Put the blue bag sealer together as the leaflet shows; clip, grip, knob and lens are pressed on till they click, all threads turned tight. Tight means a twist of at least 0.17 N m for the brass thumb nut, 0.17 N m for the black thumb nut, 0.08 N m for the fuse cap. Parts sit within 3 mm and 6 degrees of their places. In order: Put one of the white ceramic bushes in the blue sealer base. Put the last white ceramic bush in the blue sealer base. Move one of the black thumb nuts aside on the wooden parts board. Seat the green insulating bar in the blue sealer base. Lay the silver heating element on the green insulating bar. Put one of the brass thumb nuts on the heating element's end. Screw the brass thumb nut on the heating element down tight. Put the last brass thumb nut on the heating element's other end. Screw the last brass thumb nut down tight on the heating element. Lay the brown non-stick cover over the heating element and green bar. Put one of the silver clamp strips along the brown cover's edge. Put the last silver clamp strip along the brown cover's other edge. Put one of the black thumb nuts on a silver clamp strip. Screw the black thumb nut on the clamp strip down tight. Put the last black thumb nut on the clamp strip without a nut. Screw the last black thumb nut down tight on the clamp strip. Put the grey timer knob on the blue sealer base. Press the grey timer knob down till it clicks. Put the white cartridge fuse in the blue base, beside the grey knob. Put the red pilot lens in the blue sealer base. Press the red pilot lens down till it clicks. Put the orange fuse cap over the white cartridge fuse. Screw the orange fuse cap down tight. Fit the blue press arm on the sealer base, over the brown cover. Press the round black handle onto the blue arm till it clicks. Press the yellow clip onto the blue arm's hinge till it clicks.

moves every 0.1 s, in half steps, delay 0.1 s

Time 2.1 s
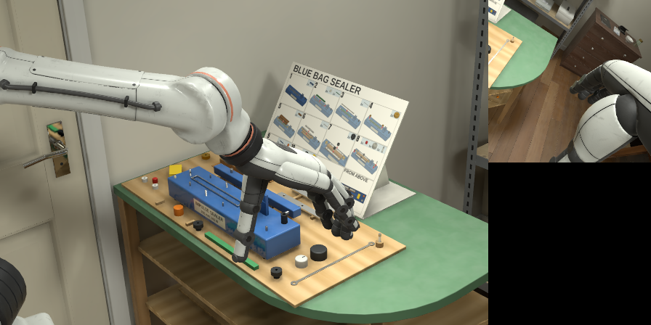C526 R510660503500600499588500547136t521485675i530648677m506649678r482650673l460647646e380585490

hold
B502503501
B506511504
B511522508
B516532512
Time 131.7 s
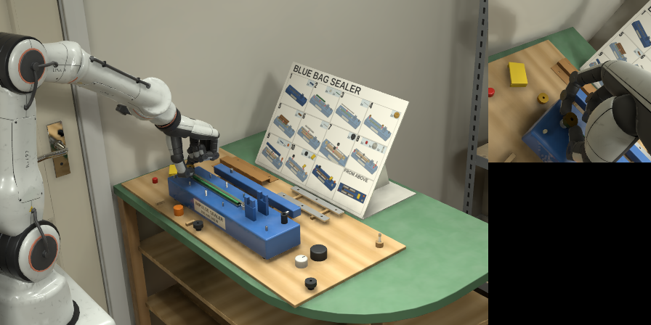C526 R455722684502600501560498580000t511551655i537581657m509563599r486558589l469558579e391607577

Rt510502498i493497497
Rt511503498i494496497
Rt511505498i494495497
Rt509506497i496494497
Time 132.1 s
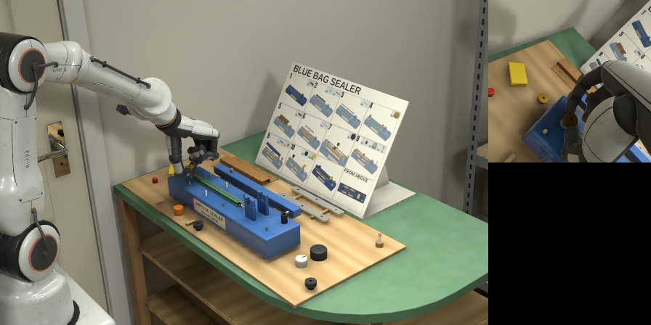C526 R455722684502600501560498580006t518547655i530585657m509563599r486558589l469558579e391607577

Rt507507497
Rt504498499i499502499
Rt502496500i499504500
Rt500496500i501504500
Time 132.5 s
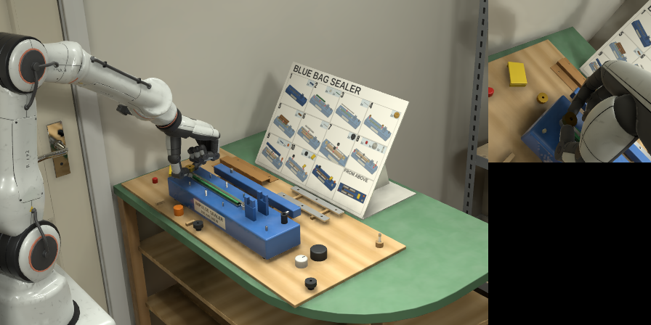C526 R455722684501600501560498580010t525544654i525587657m509563599r486558589l469558579e392607577

Rt493498500i506501500
Rt486502500i513497500
Rt484506500i515494500
Rt488508500i509493500
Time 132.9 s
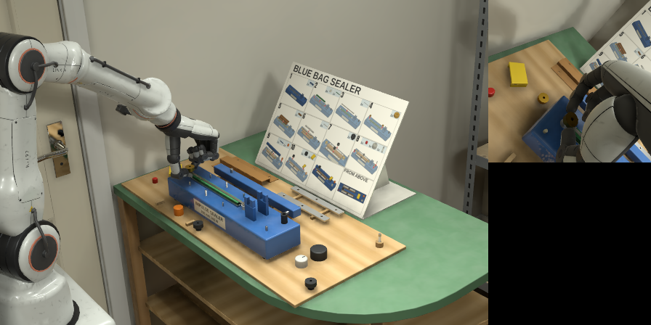C526 R455722684502600501560498580013t518542654i532589657m509563599r486558589l469558579e391607577

Rt497508500i502493499
Rt504508499i497492498
Rt506508498i495492497
Rt506505499
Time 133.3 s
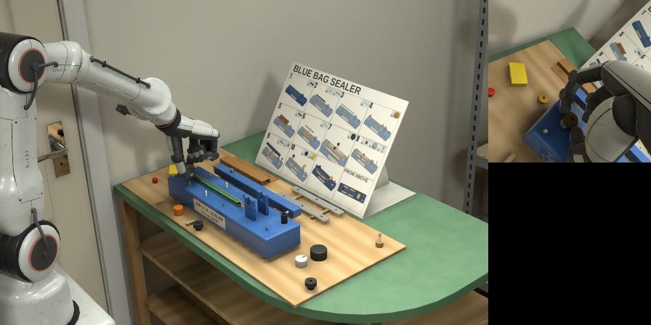C526 R455722684502600501560498580000t509551654i540581657m509563599r486558589l469558579e391607577

Rt506504499i495495497
Rt508503498i495496497
Rt509502498i494496497
Rt510503498i493496497
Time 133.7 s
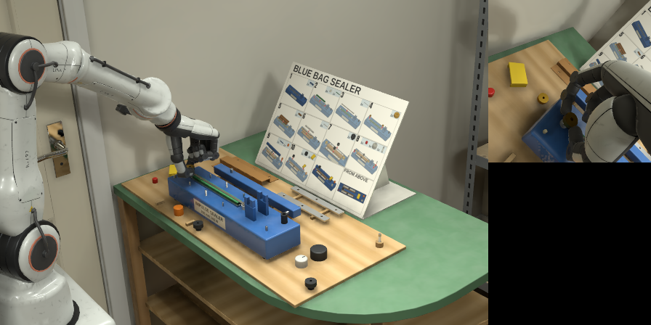C526 R455722684502600501560498580000t511551655i538581657m509563599r486558589l469558579e391607577

Rt510503498i492496497
Rt510504497i493496496
Rt509505497i495495496
Rt507506497i498494497
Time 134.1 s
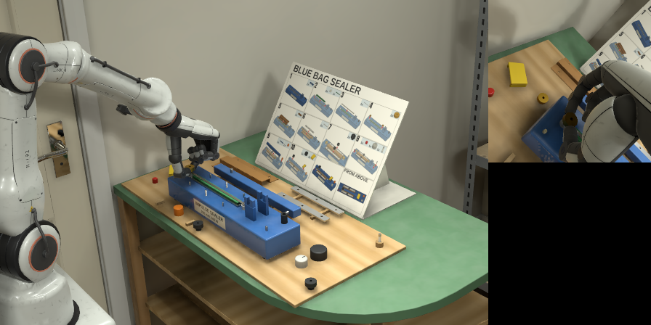C526 R455722684501600501560498580006t520547655i528585657m509563599r486558589l469558579e392607577

Rt503499500i498501500
Rt502496500i499504500
Rt501495500i499504500
Rt496497500i504503500
